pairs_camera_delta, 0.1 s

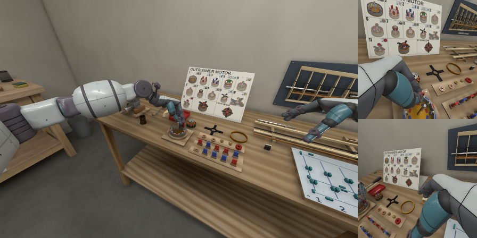R 414 21 448, -66 54 52, 24 -51 83, 119, tips 21 -14 152, 30 130 154, 6 130 155. L 14 10 675, 48 87 2, -58 34 -74, 0, tips 22 -44 154, 25 -63 155, 9 -56 78. Base. Head 29 32. Camera 436, 0 -84 -54

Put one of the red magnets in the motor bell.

R: position x=+0 y=+0 z=+0 thumb thumb_x=+0 thumb_y=+0 thumb_z=+0 index index_x=+0 index_y=+0 index_z=+0 middle middle_x=+0 middle_y=+0 middle_z=+0 | L: position x=+1 y=+3 z=+2 rotation rx=+0.1 ry=+0.1 rz=+0.0 thumb thumb_x=+4 thumb_y=-16 thumb_z=-5 index index_x=+1 index_y=+7 index_z=-3 middle middle_x=+0 middle_y=+1 middle_z=+1 | base forward=+0 left=+0 turn_left=+0.0 | head pan=-0.1 tilt=+0.0
